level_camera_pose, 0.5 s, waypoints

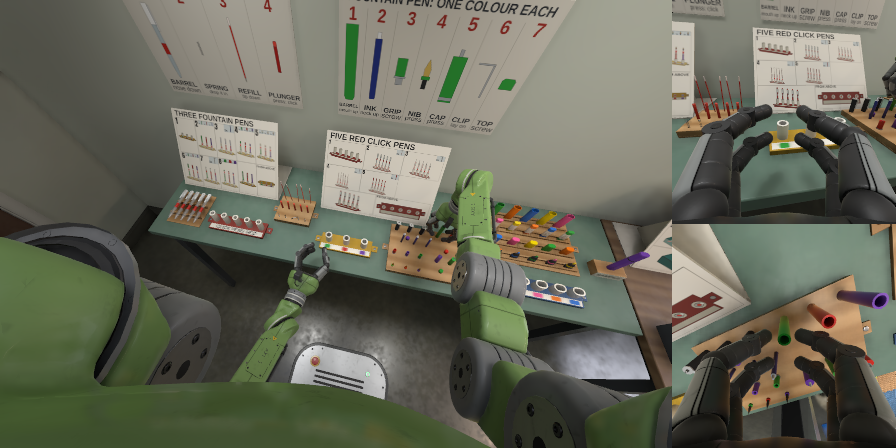R 363 768 432, 0 100 0, 82 0 -58, 24, tips 18 -20 146, 18 20 146, -18 20 146, -18 -20 146. L -59 753 353, 37 2 93, 93 0 -37, 26, tips 18 21 147, 18 -21 147, -18 -21 147, -18 21 147. Base. Camera 830, 0 86 52, 100 0 0
R591692358500600500582500442024t500500500i500500500m500500500r500500500 L485688338537502593593500463026t500500500i500500500m500500500r500500500 B500500500

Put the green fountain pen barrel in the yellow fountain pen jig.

R591692358500600500581500442019t500504500i500496501m500496501r500504501 Lt500501500
